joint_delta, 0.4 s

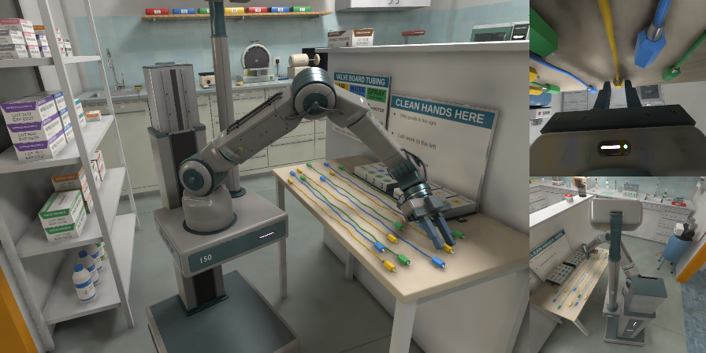R joints -37 50 27 92 -88 64 -53, 544 422 724, 74 -19 -64, 25 97 0, 25. Torso joints 321. Base. Camera 884 -295 1193, -79 48 -37, 53 84 -5

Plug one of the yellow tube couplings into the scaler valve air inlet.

R498500498502495500508475 B500500500
